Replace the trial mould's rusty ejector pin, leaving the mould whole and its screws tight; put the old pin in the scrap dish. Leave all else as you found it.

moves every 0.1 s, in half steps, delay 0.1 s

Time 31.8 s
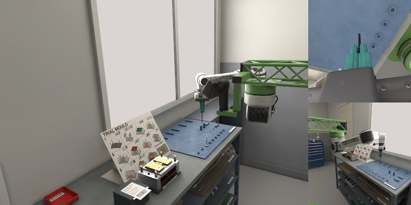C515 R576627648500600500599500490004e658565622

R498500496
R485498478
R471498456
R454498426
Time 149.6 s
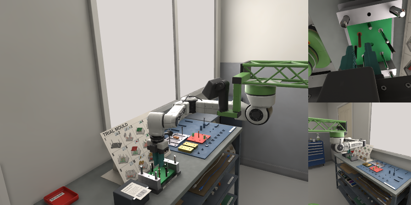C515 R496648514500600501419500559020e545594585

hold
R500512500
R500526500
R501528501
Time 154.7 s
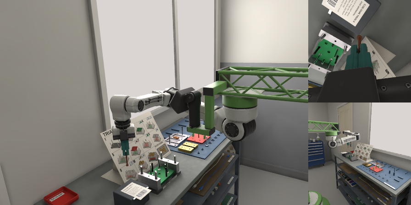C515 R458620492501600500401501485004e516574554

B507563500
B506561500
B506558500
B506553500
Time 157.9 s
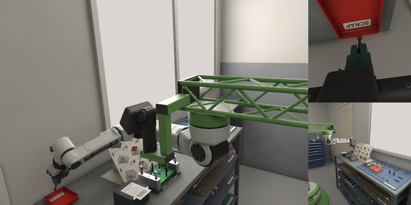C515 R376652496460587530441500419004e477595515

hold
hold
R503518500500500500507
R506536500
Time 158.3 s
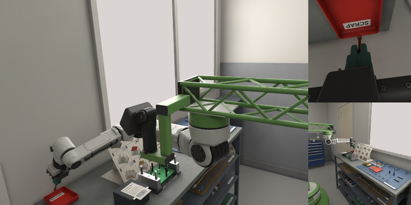C515 R376652496460587530441500419004e477595515

R507542498
R508536497
R510528495
R511522491
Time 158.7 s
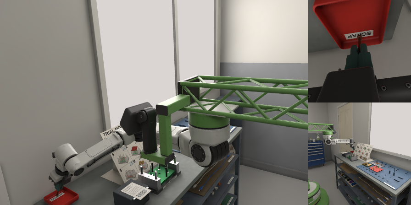C515 R377661496460587530441500419005e478600515

R512516490
R515518490
R515520490
R515520490500500500507
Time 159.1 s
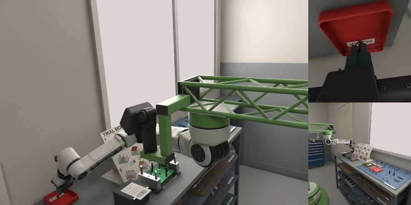C515 R380664493460587530441500419005e479602516

R515522490
R514522491
R511522491
R510520493
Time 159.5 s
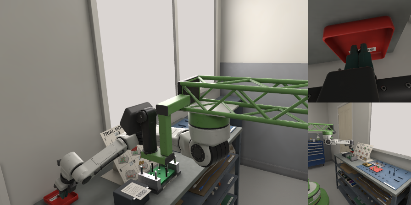C515 R383668491460586530441500419006e480605517

R507512496
hold
hold
hold
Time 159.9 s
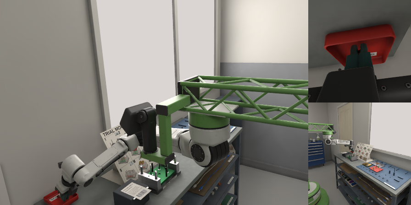C515 R384670491460587530441500419005e480606517

hold
hold
R500500500500500500515
hold
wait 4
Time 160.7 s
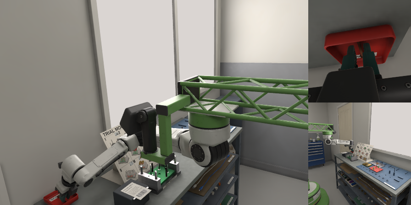C515 R384670491460587530441500419020e480606517

hold
hold
R501468499
R508436494499502499500
R533414479491508492500e505444510
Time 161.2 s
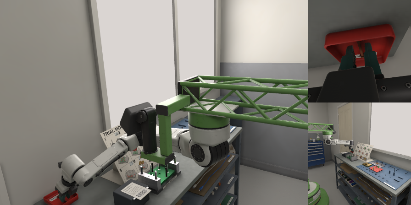C515 R384668491460587530441500419020e480605517

R563414460485516483500e505438510
R583420444480522478500
R596432434477524475500
R599430434477526475500e509458505
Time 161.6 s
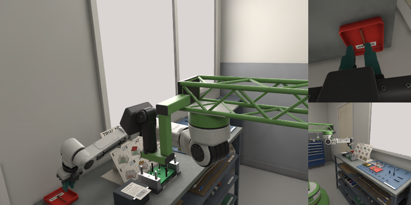C515 R395651483471592525433499426020e482594519

R592430435478528477500
R571436448480548484500
R551448460481574491500e497474494
R540454466483588495500e498460493
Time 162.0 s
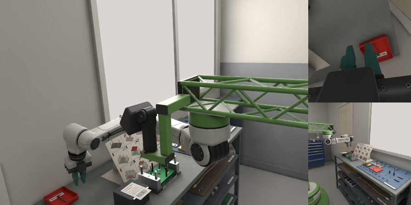C515 R414637471489598514417499445020e484587520

R536452465484592496500e508432494
R534448466484592496500e514432497
R533448468486588498500e513452498
R526460472487570499500e511470500
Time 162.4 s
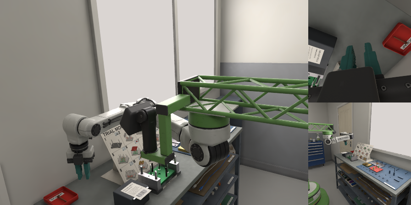C515 R422627464498600507400498507020e485575519

R518470481490550499500
R511484491496526499500
hold
hold
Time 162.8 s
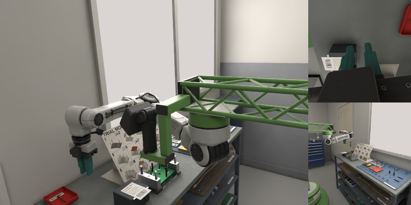C515 R426620460500600500410500544020e487570519

hold
B500499500
B499495500
B498488500
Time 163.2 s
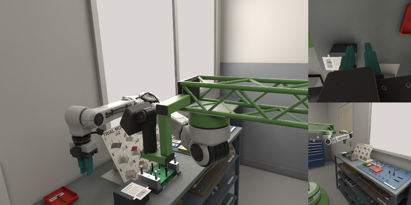C515 R426620460500600501410500544020e487570519

B496482500
B495476501
B495470501
B494464501
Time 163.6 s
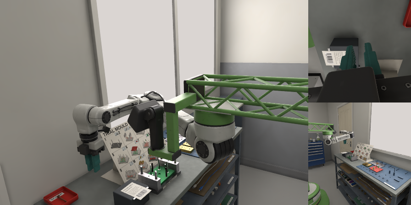C515 R433620465500600501410500544020e493570524

B492459501
B491455501
B491451501
B490447501
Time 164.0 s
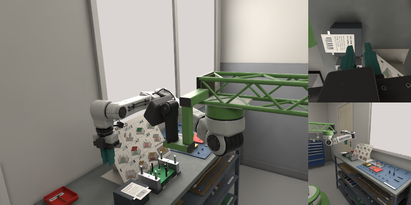C515 R446620478500600501410500543020e505570536

B489444501
B489442501
B489440501
B489439501
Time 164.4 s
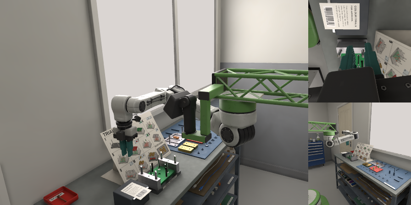C515 R465620494500600501410500543020e523570552

B489439501
B489439501
B489440501
B489442501
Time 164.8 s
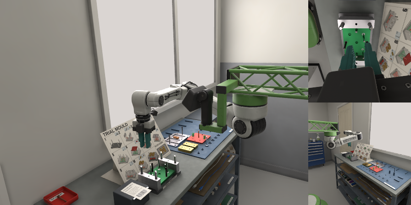C515 R484620513500600500410500543020e542570571

B489444502
B490447502
B491451501
R499500499 B492455500
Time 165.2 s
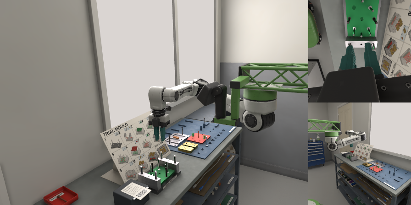C515 R502620528500600500409500542020e560570587

B492460501
B493465501
B494471500
B496476500
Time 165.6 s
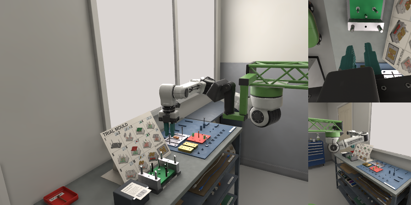C515 R514620540500600500409500542020e573570599

R499498499500502500500 B497482501
R500500500 B498489500
hold
R500500500
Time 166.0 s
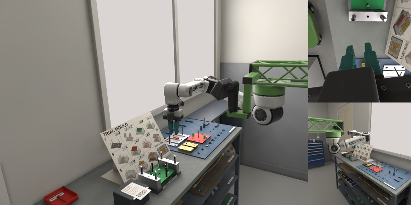C515 R519620544500600500410500543020e578570605

hold
hold
hold
hold
R519506521500502500500
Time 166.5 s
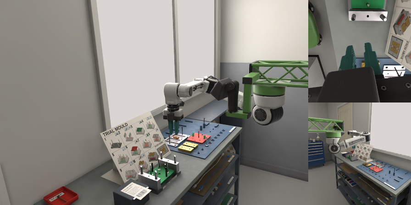C515 R519620544500600500410500543020e579570605

R540516545500504500500
R560526570500506500500
R572530584500506500500e594520561
R582532594500508500500e611520561
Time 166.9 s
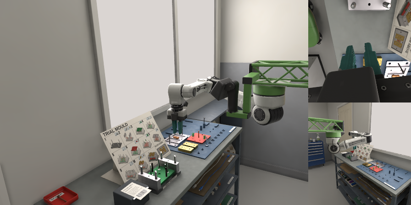C515 R526623553500600500411500545020e587573612

R583534595500508500500e618522554
R583534595500508500500
R583534595500508500500
R585534594501508499500
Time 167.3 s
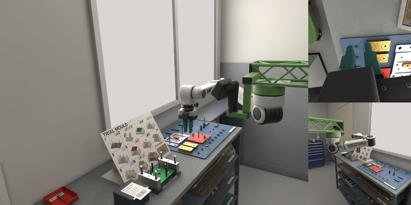C515 R543631573500600500414500550020e612578624

R583534595501508499500e625532516
R582534594501508499500e623528506
R582536594500508500500e622532496
R580542590500508500500e613534487
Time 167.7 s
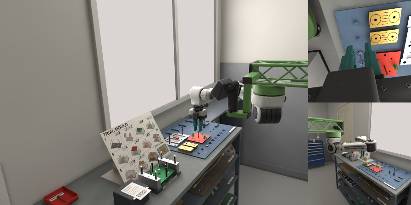C515 R560638593500600500417500555020e639586628

R573548583500508500500
R549554556501506499500
R524552527
R509534508
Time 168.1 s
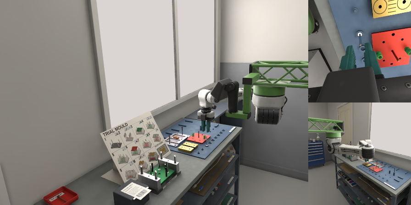C515 R575648609500600500420500560020e660594625

hold
hold
hold
R497514500
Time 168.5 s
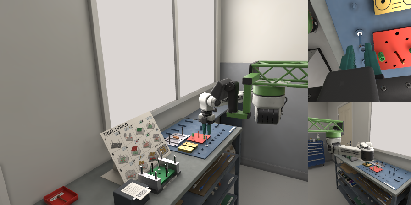C515 R576652610500600500420500560020e661597624

R497528500
R499532501
R500524500
R500514500
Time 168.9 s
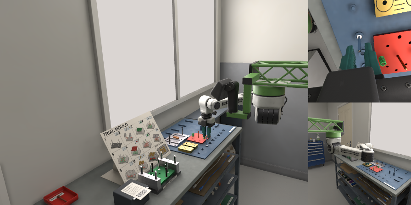C515 R576658611500600500420500560020e661600624

hold
hold
hold
R500500500500500500480
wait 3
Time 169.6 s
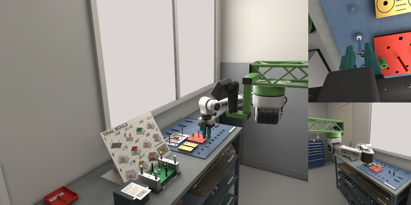C515 R576659610500600500420500560020e661602624

hold
hold
hold
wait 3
R500476500
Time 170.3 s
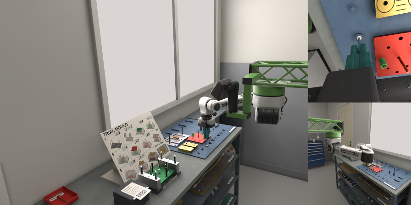C515 R576659610500600500420500560004e661602624

R500448500
R501416499
R499396496e494424500
R483396478e475420503
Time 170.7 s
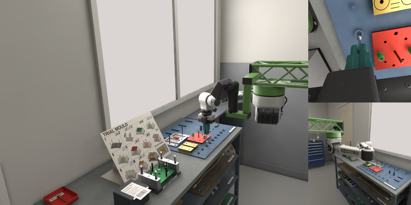C515 R576649611500600501420500560004e661596624

R463410455e446430506
R440446430e421452512
R425478410e395472513
R418496401e378480507
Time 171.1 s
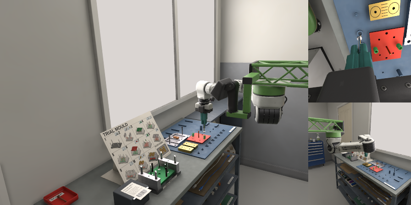C515 R568631602500600501420500560004e651581626

R417500399e376480499
R417500399e375480490
R417500399e371488480
R417498399e372488470
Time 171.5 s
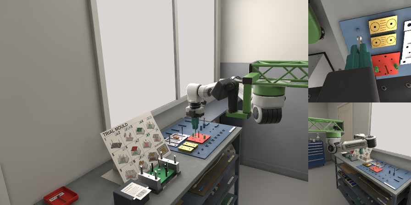C515 R551631581501600501420500560004e624577626

R418500401e376488460
R418498401e379492452
R418500401e383492442
R417500399e389492433
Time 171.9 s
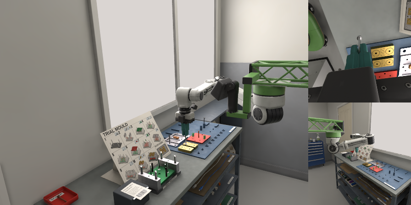C515 R534631560501600501420500560004e597574617

R418498401
R418498401
R418500401e409506416
R418504401e414504408
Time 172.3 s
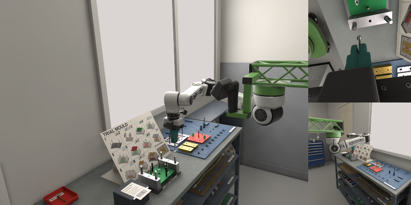C515 R516631538501600501420500560004e574574602

R421510403e423510405
R431540419e437528419
R447570437e451542436
R468576466
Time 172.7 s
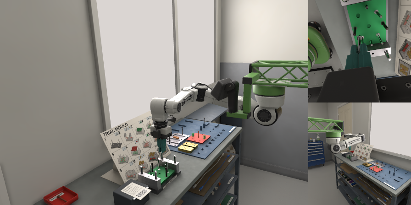C515 R500634518501600501420500560004e557576582

R489564489
R499538501
hold
hold
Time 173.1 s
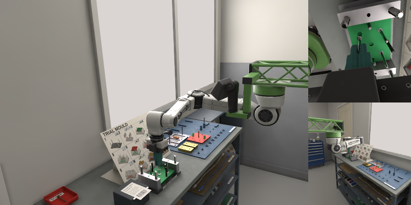C515 R496647514501600501420500560004e553584578

hold
hold
R501498501
hold
R501498501
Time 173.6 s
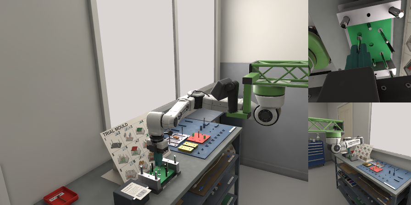C515 R496648514500600501420500560004e553584578

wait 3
R500500500
R500502500
R500506500
R501508501
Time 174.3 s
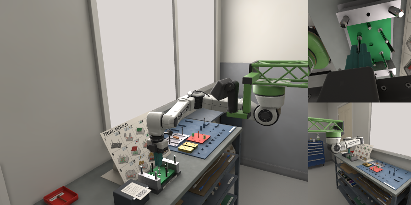C515 R496648514500600501420500560004e553584578

R501510501
R500510500
R501510499
R501508499
